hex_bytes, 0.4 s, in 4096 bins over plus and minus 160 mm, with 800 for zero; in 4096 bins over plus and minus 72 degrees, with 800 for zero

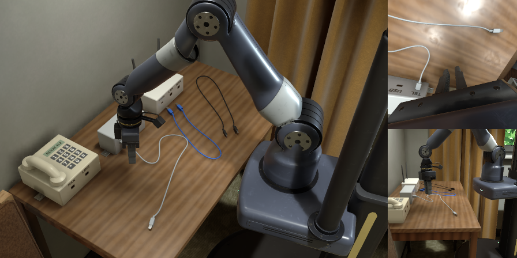R -162 971 896, -1 99 -16, 10 -16 -98, 16. Camera 1842, 1 69 72, 100 -2 0

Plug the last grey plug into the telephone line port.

8A2BC58B67218F4468DB3
